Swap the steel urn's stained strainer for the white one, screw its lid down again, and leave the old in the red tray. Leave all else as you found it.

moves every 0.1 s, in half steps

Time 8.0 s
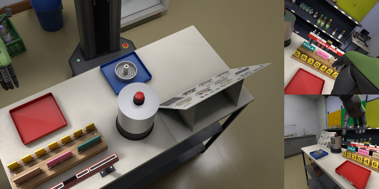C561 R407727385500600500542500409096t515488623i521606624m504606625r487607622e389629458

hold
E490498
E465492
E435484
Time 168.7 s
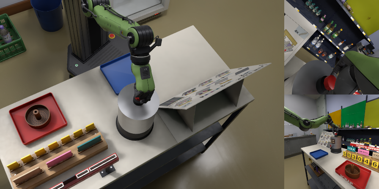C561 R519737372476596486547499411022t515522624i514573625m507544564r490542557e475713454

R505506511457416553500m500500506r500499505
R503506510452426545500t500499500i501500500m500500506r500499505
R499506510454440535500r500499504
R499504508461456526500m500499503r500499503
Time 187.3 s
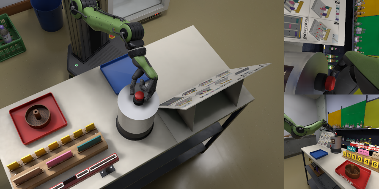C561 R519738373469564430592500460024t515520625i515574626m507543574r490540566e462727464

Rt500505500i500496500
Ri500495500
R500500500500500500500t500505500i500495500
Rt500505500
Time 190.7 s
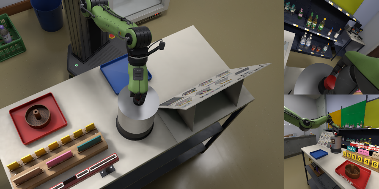C561 R519737372496600498513499401021t515523624i515573625m507545563r489543556e474712453

R507502509479404562500t500498500m500499506r500499505
R507502509467406559500t500498500m500498507
R503506510458414553500t500498501m500499507r500499505
R501506510452426545500m500500505r501499504
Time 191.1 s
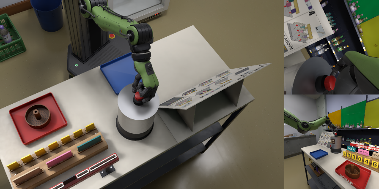C561 R519737373466586463572499431022t515521624i515574625m507543570r489542561e471718458

R499506510454440535500t500499500r501499504
R499504508461456526500m499501502r500499503
R502504504476476513500
R502502502m500500501
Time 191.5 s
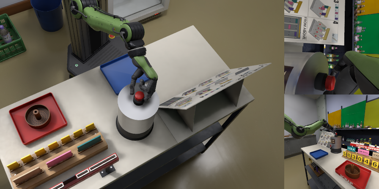C561 R519738373469565431591500459023t515520624i515574625m506544573r490540565e462726463

Rr500500501
R502500500500500500500m500500501
hold
hold
Rt500503500i500496500
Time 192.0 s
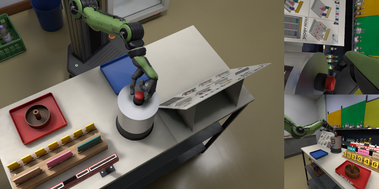C561 R519737373469564430592500460023t515520624i515574625m506543574r490540566e462727464

Rt500504500i500495500
Rt500504500i500495500
Rt500504500i500495500
Rt500503500i500498500
Rt500503500i500500499
Rt500504499i500493498m500500499r500500499
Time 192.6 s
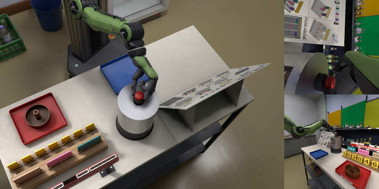C561 R519737373469564430592500460016t515525624i515570625m506543574r490540566e462727464

Rt501510498i502486497m500500497r500500497
R500500500504504498500t501516496i502481495
R500498498519520490500m500500497r500500497
R499496494537542478500i502482495m500500497r500500497
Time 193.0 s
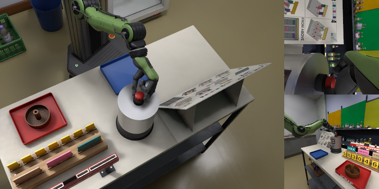C561 R519738373467572439587499451014t514527624i515568625m506544571r490540562e464725462

R497494490551564464500m500500497
R497494490552580452500m500500497r500500497
R493496491545590445500m500500497
R491496493535594442500t503515496m500500497r500501497
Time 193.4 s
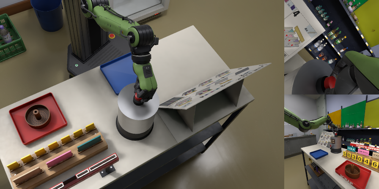C561 R519737372477596487545499411014t514527624i515568625m506544567r490541559e474714455

R488498497523596438500
R488500501511598437500m500500497r500501498
R487502505498594431500
R487504509488588428500
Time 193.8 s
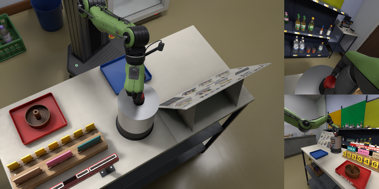C561 R519737372521598494477499403014t514527624i515568625m506544563r490542557e471714454

R487506511480568431500m500501499r500501499
R491506509477544441500
R495504507484522464500
R497502506494508485500
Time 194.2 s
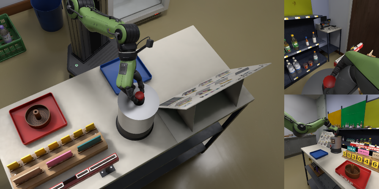C561 R518737372548583473451500413014t515527624i515568625m506545563r490543556e460723459

hold
hold
R502500502502498504500t501511497i502486497
R504498500507494513500t501504499i501495499
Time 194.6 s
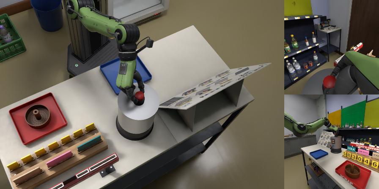C561 R518737372547584474451500413015t515526624i515568626m506545563r490543556e459723459

R508498499514478536500t500499500i500501500
R510496497522456557500t500498500i500502500
R513496495520434569500t499497500i500503500
R512498497514418570500t499496500i500503500
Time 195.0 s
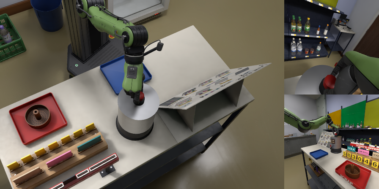C561 R519738372513599497486499401020t516524624i514572626m506545563r490543556e470715454

R512498501502406569500t499496500i500503500m500499505r500498504
R510498503489404563500m500498507r500497506
R507500507477404560500t500498500m500499509r500498507
R505504511467406559500i501500499m500500506r500500506
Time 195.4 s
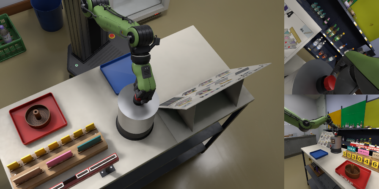C561 R519737373472594481554499416023t515520624i514574626m506543571r490540563e474713454

R503506510457414553500m500501504
R503506510452426545500i500499500
R499506510454440535500r500500501
R499506508461456526500m500500501
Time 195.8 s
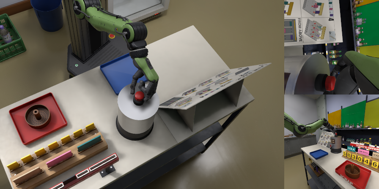C561 R519738373467570437588499453024t515520624i515574625m506544574r490540566e466724461

R500502504476474513500
hold
R502500500
hold
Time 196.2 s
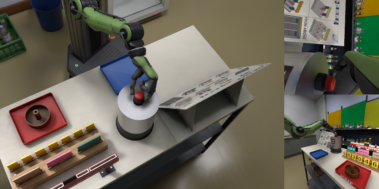C561 R519738373469564430592500460023t515520624i515574625m506543574r490540566e462727464

Rt500504500i500495500
hold
Rt500504500i500494500
Rt500504500i500499500
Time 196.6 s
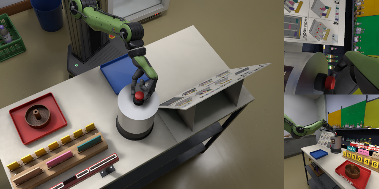C561 R519738373469565430591500460017t515524624i515570626m506543574r490540566e462727464

hold
Rt500501500i500498499
Rt500505499i501491498m500500499r500500499
Rt501511497i502485496m500500497r500500497
R500500500504502498500t501516496i502481495
R500498498519520490500m500500497r500500497
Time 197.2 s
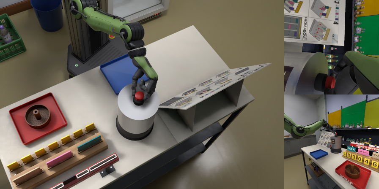C561 R519738373469565431591500459014t515527624i515568625m507544572r490540563e462726463

R501494494537540478500m500500497r500500497
R499494490551562464500i503482495m500500497
R497494488552580452500m500500497r500501497
R493494489545590445500
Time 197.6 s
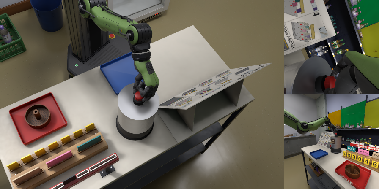C561 R519737372468590470566499425014t514527624i515568625m507544568r490541560e473717456

R491496493535594442500t503515496m500500497r500501497
R488498497521596438500
R488500501509596437500m500500497r500501498
R487502505498592431500
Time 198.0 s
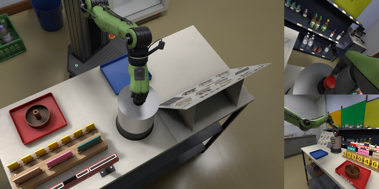C561 R519737372503600499501499400014t514527624i515568625m507544565r490542557e473712453

R487504507488586428500
R489504509480566431500m500501499r500501499
R493504511477544441500
R495504507484522464500
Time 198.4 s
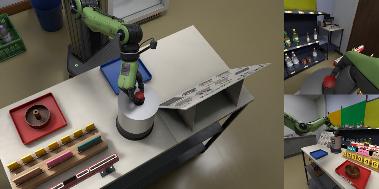C561 R518737372544587476453500412014t515527624i515568625m507544563r490543556e461721458

R499502506494506485500
hold
hold
R502498502502498504500t502511497i502487497
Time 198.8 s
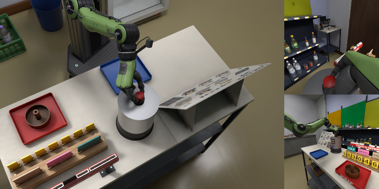C561 R518738372549583472450501413014t515527624i515568625m507545563r490543556e459723459

R504498500505492513500t500504499i500496499
R508498499514476536500t500499500i500501500
R511496495524456557500t500498500i500502500
R513496495520434569500t499497500i500503500
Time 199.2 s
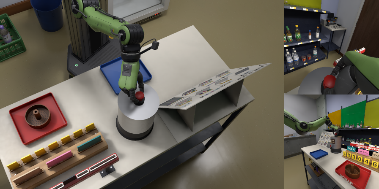C561 R518738372530595488465499406017t516525624i515570625m507545563r490543556e467717456

R512496497512416570500t499496500i500503500
R510498501500408566500
R510498503491404563500t500498500
R507502507477404562500t500498500m500499504r500499503
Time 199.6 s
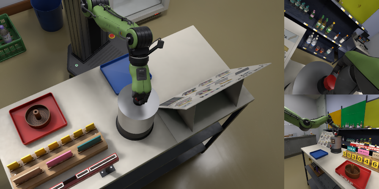C561 R519738373485599495530500405022t515522624i515573625m507545563r490543556e475712453

R507502509467406559500m500499507r500499505
R503506512457414553500m500499507r500499505
R503506510452426545500m500500506r500499505
R499506510454440535500r500499505
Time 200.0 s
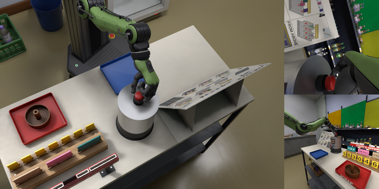C561 R519738373465580451581499441023t515520624i515573625m507543571r490542562e468721460

R499504508461456526500m500500503r500499504
R500504504476476513500
R502502502491492505500r500499501
hold
